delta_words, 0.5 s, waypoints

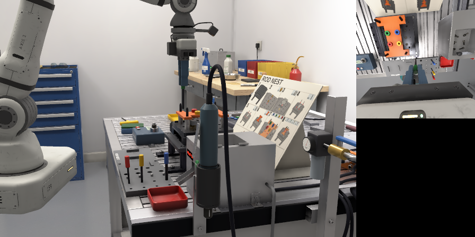R 15 118 1064, 0 100 0, 25 0 -97, 11. Camera 1190, 0 21 98, 100 1 0

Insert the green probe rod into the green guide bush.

R right 62 up 19 away 96 tipright 1 close 11
